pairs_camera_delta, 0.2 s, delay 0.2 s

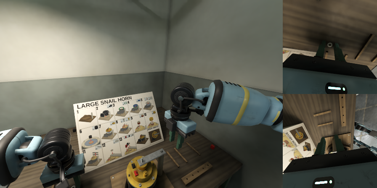R 139 195 411, 0 94 35, 43 31 -84, 30. L -258 346 375, 0 94 34, -92 13 -37, 29. Base. Camera 466, 0 -94 -34

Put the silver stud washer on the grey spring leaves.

R: position x=+0 y=+0 z=+0 | L: position x=+0 y=+1 z=+0 rotation rx=+0.0 ry=-0.5 rz=-0.2 grip=-21 | base forward=+0 left=+0 turn_left=+0.0
